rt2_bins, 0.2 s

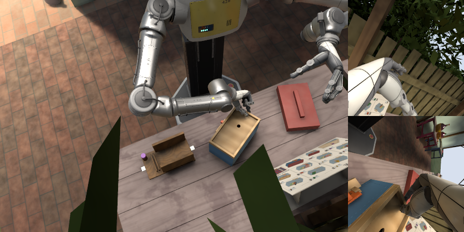R 460 63 141, 61 30 -73, -64 73 -24, 3, tips 16 36 134, 17 61 136, 7 48 68, -11 47 60. L 623 151 593, 42 -85 -30, -91 -40 -13, 104, tips 9 10 133, 25 -112 135, 6 -113 135, -11 -113 131. Base. Camera 1016 -275 1405, -45 0 -90, 22 97 -11

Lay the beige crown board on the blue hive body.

0 128 128 128 128 128 128 225 127 122 128 127 136 128 128 128 129 128 126 132 128 128 128 128 128 128 0 128 128 128 128 128 128 128 128 128 128 128 128 128 128 128
